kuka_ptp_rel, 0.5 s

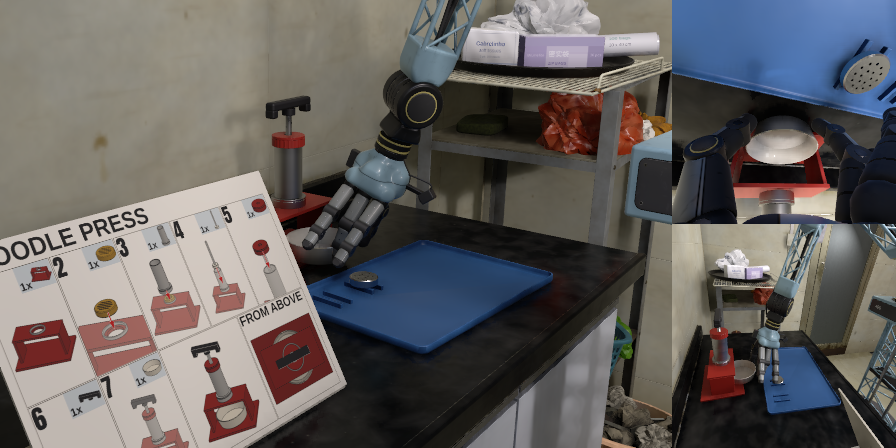R joints 14 51 12 112 -66 -1 -45, 742 -7 51, 32 13 -94, -24 97 5, 77, tips 0 -50 180, 30 124 157, 0 49 181, -30 125 157. Torso joints 611. Camera -167 1133 537, 61 -73 -30, -77 -64 1

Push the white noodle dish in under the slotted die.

PTP_REL {A1 0.57, A2 0.27, A3 0.83, A4 -0.45, A5 -0.19, A6 0.68, A7 -0.09}
GRIP(55.8)
SET_thumb({thumb_x 0.0, thumb_y 8.7, thumb_z -2.7})
SET_middle({middle_x 0.0, middle_y -7.1, middle_z -1.9})
